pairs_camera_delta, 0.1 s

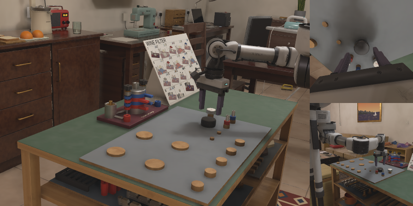R 203 21 1355, -5 95 31, -69 -26 68, 68. Base. Camera 497, 6 -95 -31

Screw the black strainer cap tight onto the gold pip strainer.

position x=+0 y=+5 z=+2 rotation rx=+0.0 ry=+0.2 rz=+0.0 | base forward=+0 left=+0 turn_left=+0.0
